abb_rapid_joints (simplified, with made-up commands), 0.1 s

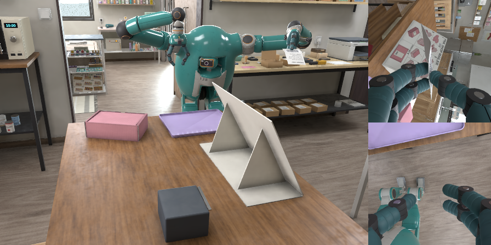R joints 111 90 -49 130 -61 103 -18, 357 -239 257, 0 1 -100, 0 -100 -1, 34, tips 0 -26 145, 12 25 147, -12 25 147. L joints 74 92 -24 115 -102 40 28, 622 241 361, 82 -46 -34, 31 -15 94, 0, tips 0 8 145, 12 -7 146, -12 -5 146. Torso joints 374. Base. Camera 1874 -460 545, -91 16 -38, 16 99 2
T_ROB_R: MoveAbsJ [111.4,90.4,-49.2,130.2,-60.6,102.8,-18.0], v10, fine, tool0;
T_ROB_R: g_MoveTo 33.9;
T_ROB_R: Set_thumb [0.0,-26.2,145.3];
T_ROB_R: Set_index [11.5,24.6,146.8];
T_ROB_R: Set_middle [-11.5,24.9,146.6];
T_ROB_L: MoveAbsJ [74.3,92.5,-23.7,114.8,-102.4,39.9,27.6], v10, fine, tool0;
T_ROB_L: g_MoveTo 0.0;
T_ROB_L: Set_thumb [0.0,7.7,144.9];
T_ROB_L: Set_index [11.5,-7.0,146.1];
T_ROB_L: Set_middle [-11.5,-4.8,146.2];
Set_torso [374.5];
Set_base [0.0,0.0,0.0];

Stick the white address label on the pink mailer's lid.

T_ROB_R: MoveAbsJ [111.5,90.4,-49.2,130.2,-60.6,102.8,-18.0], v30, fine, tool0;
T_ROB_R: g_MoveTo 34.1;
T_ROB_R: Set_thumb [0.0,-25.8,145.8];
T_ROB_R: Set_index [11.5,24.5,146.5];
T_ROB_R: Set_middle [-11.5,24.9,146.8];
T_ROB_L: MoveAbsJ [74.2,92.6,-23.6,114.9,-102.3,39.8,27.6], v40, fine, tool0;
T_ROB_L: Set_thumb [0.0,1.0,142.0];
T_ROB_L: Set_index [11.5,-2.9,144.2];
T_ROB_L: Set_middle [-11.5,0.9,143.5];
Set_base [-4.2,-8.1,0.6];
